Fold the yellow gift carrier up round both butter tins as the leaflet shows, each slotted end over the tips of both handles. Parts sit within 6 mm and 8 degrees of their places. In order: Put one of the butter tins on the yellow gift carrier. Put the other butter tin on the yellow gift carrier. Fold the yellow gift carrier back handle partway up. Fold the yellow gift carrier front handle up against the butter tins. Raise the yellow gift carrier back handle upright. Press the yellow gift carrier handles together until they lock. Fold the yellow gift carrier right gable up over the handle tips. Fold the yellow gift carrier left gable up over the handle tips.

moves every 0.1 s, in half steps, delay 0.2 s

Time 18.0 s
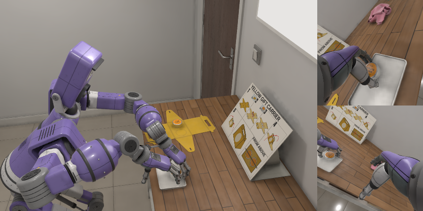C533 R492712453500600500599500514096t515488623i521606624m504606625r487607622e404674411 L508763511500600500413500549072t515497625i524410626m506410626r490460566e457718593

Lt500493500i499507500m500508500
Lt500490500i500510500m500512500
Lt500490500i500510500m500512500
Lt500491500i500505500m500505500
Lt500503500i500505500m500501500
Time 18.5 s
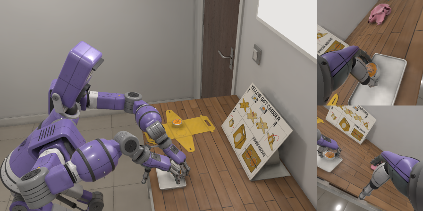C533 R492712453500600500599500514096t515488623i521606624m504606625r487607622e404674411 L508763511500600500413500549053t515488625i524419626m506421626r490460566e457718593

Lt500499499i500502499m500503499
Lt500494499i500504499m500506498r500500498
Lt501485498i500504499m500507498r500500497
Li499504500m500507499
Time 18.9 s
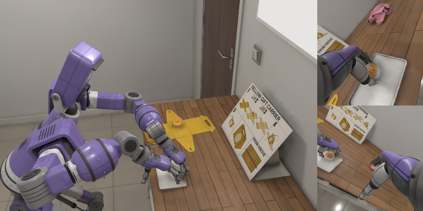C533 R492712453500600500599500514096t515488623i521606624m504606625r487607622e404674411 L508763511500600500413500549051t515489624i524423625m506423625r490460565e457718593

Lt501484498i499507499m500509498r500500497
Lm500510498r500500497
hold
Lr500499497
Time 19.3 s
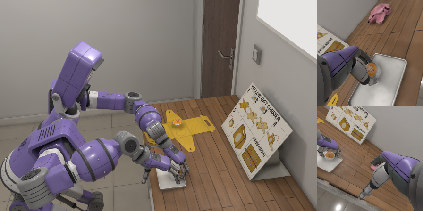C533 R492712453500600500599500514096t515488623i521606624m504606625r487607622e404674411 L508763511500600500413500549049t515487624i524423625m506423625r490460561e457718593

hold
L500496500
L500482500t500485498r500499498
L500464500
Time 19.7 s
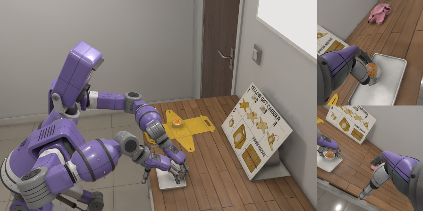C533 R492712453500600500599500514096t515488623i521606624m504606625r487607622e404674411 L508762511500600500413500549049t515487624i524424625m506423625r490459558e457717593

L500448502
L501440506r500499499
L503446524500494500500e502466518
L506462546500488500500
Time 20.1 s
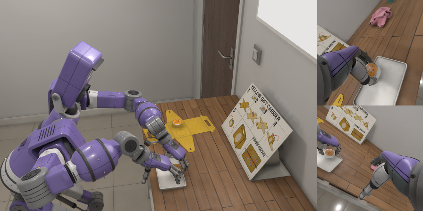C533 R492712453500600500599500514096t515488623i521606624m504606625r487607622e404674411 L509753512500600500413500549049t515487624i524424625m506423625r490458556e458713593

L511478575500482500500
L513490593500478500500
L513498606500474500500
L514500608500474502500e475496569
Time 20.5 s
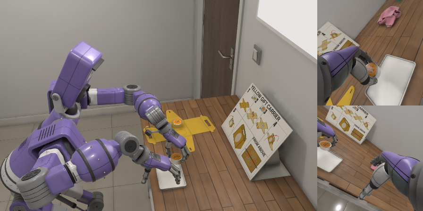C533 R492712453500600500599500514096t515488623i521606624m504606625r487607622e404674411 L510748526500600499407500538049t515487624i524424625m506423625r490457556e456710603

L514500610500474502500e472494566
L515500605502474500500e470496560
L516500607502474500500e468496558
L513500606500474500500
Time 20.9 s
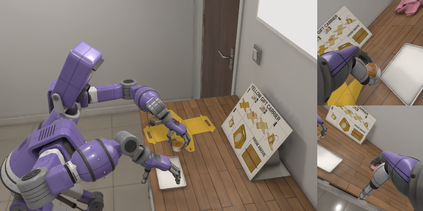C533 R492712453500600500599500514096t515488623i521606624m504606625r487607622e404674411 L514748551500600500402500517049t515487624i524424625m506423625r490457556e450710617

L513498606500474500500
L514498608500474502500
L514500608500474502500
L515502605500474500500e468494538
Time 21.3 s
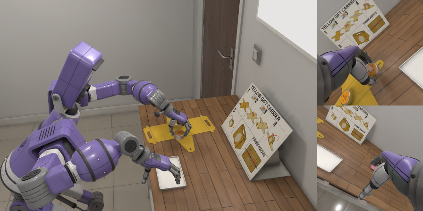C533 R492712453500600500599500514096t515488623i521606624m504606625r487607622e404675411 L517747573500600499400500499049t515487624i524424625m506423625r490457556e443710628

L513508595502476500500
L511514584502480500500
L506532554500488500500
L505546530500492500500
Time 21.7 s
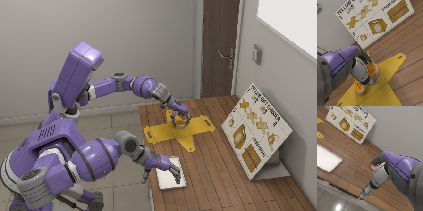C533 R492712453500600500599500514096t515488623i521606624m504606625r487607622e404674411 L519750592500600500401500483049t515487624i524424625m506423625r490457556e437710635

L503552512t499485498
L500544502
L500526498
hold
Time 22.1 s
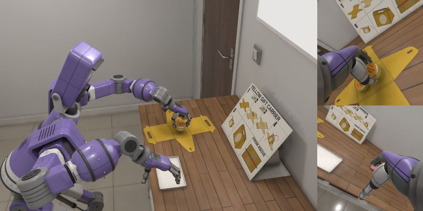C533 R492712453500600500599500514096t515488623i521606624m504606625r487607622e404674411 L520759594500600500402500481049t515487624i524424625m506423625r490457556e435714636

L500500500
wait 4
L500506500
L502512500
L502516498
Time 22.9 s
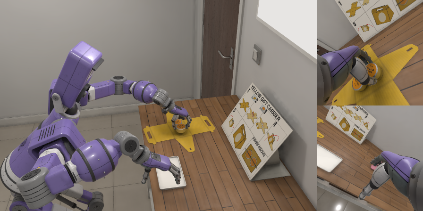C533 R492712453500600500599500514096t515488623i521606624m504606625r487607622e404674411 L520760594500600500402500481049t514487624i524424625m506423625r490457556e435715636

L502514498
L500512500
L500510500t501489499i500505500m500507499
Lt500496500i500502500m500502500
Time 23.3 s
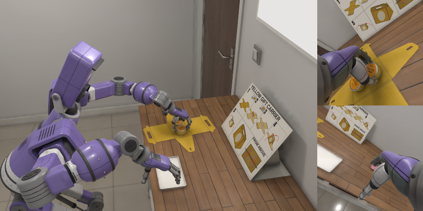C533 R492712453500600500599500514096t515488623i521606624m504606625r487607622e404674411 L520763594500600500402500481049t514487624i524424625m506423625r490457556e435716635

Lt500501500i500499500m500499500
Lt500501500i500498500m500499500
Lt500502500i500498500m500498500
Lt500502500i500497500m500498500
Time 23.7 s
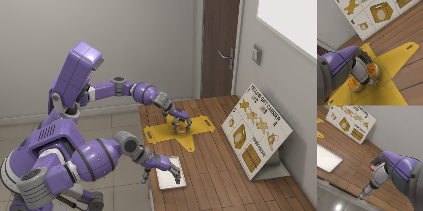C533 R492712453500600500599500514096t515488623i521606624m504606625r487607622e404674411 L520764594500600500402500481052t514489624i524422625m506422626r490457556e435716635

Lt500505500i500494500m500493500r500501501
Lt500506500i500491500m500491500r500501505
Lt501504500r500503506
Lr500502507
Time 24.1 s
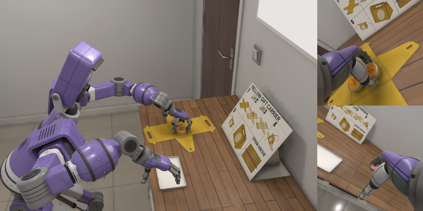C533 R492712453500600500599500514096t515488623i521606624m504606625r487607622e404674411 L520764594500600500402500481063t514493624i524416625m506415626r490458558e435717635

Lr500501505
hold
Lr500500502
hold
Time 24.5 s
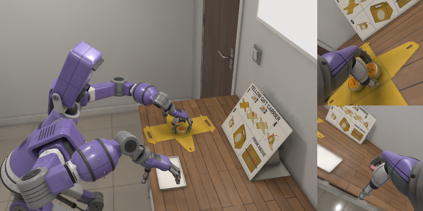C533 R492712453500600500599500514096t515488623i521606624m504606625r487607622e404674411 L520764594500600500402500481068t515495624i524412625m506412626r490460566e435717635

hold
L500480500e501484504
L500460500
L500434502
L500422500
L500420500
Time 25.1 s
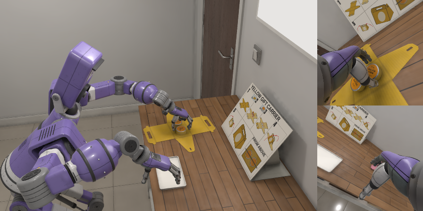C533 R492712453500600500599500514096t515488623i521606624m504606625r487607622e404675411 L520756594500600500402500481068t515495624i524412625m506412626r490460566e436713636

L500430500
L500456500
hold
hold
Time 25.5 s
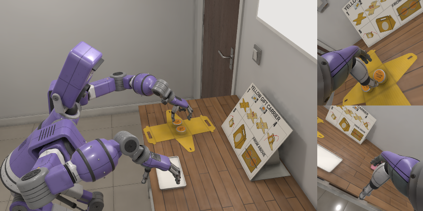C533 R492712453500600500599500514096t515488623i521606624m504606625r487607622e404674411 L520742594500600500402500481068t515495624i524412625m506412626r490460566e437707635

hold
L500500500
hold
Ri499500500m500493500r500499500
Ri497500500m500467494r500480501
Ri495500500m501445473r501448487
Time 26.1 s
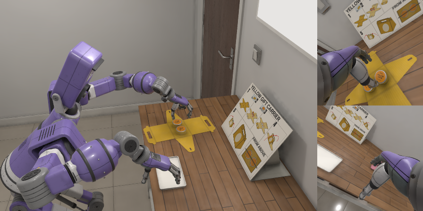C533 R492712453500600500599500514096t515488623i521606624m504602625r487605622e404675411 L520742594500600500402500481068t515495624i524412625m506412626r490460566e437707635

Ri495500500m502449457r502438457
Rm502472461r502458447
Rm501492478r502486461
Rm500498492r501498487
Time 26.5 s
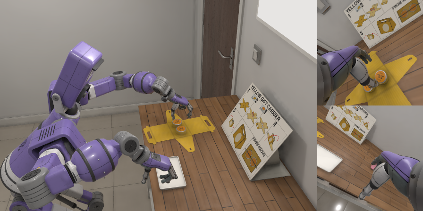C533 R492712453500600500599500514072t515488623i515605624m506545585r489541583e404675411 L520742594500600500402500481068t515495624i524412625m506412626r490460566e437707635

Rm500500495r500500495
hold
hold
hold
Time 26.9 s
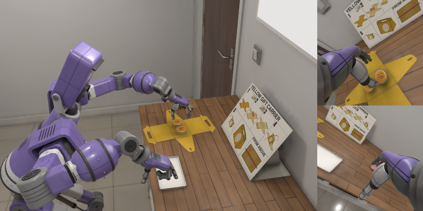C533 R492712453500600500599500514072t515488623i515605624m506544575r490540566e404675411 L520742594500600500402500481068t515495624i524412625m506412626r490460566e437707635

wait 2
B505502503
B516507510
B531514519
B543519526
B550523530
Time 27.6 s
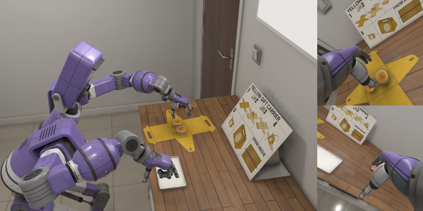C533 R498712459500600500599500516072t515488623i515605624m506544575r490540566e412675416 L523741601500600500402500478068t515495624i524412625m506412626r490460566e440707641

B549522530
B542519525
B530513518
B514506508
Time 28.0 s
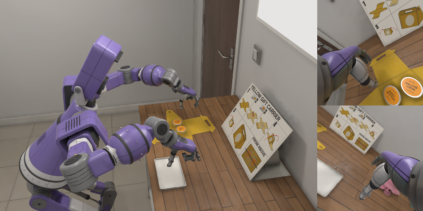C533 R521712481500600500597500524072t515488623i515605624m506544575r490540566e440674432 L535743624500600499404500471068t515495624i524412625m506412626r490460566e448707658

hold
hold
hold
hold
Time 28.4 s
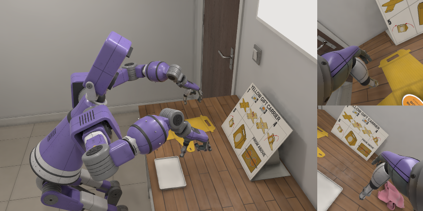C533 R526712487500600500597500526072t515488623i515605624m506544575r490540566e444674435 L537742630500600500405500469068t515495624i524412625m506412626r490460566e450707661

hold
hold
hold
hold
